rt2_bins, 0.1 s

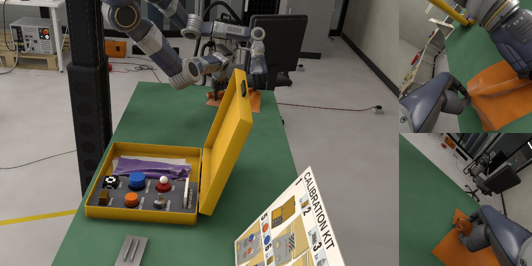R 378 267 14, 7 0 -100, -4 100 0, 4, tips 16 33 123, 16 61 124, 7 44 66, -10 41 59, -22 41 54. L 552 264 75, 11 0 -99, -4 100 -1, 0, tips 14 -45 122, 17 -54 124, 7 -45 63, -10 -43 56, -22 -42 51. Base. Camera 424 -1389 771, -6 86 -50, 99 10 6

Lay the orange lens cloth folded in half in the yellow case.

0 128 128 128 129 128 128 255 129 135 125 129 121 125 128 128 128 128 128 128 128 128 128 128 128 128 128 128 128 255 128 128 128 128 128 128 128 128 128 128 128 128 128 128 128 128 128 128
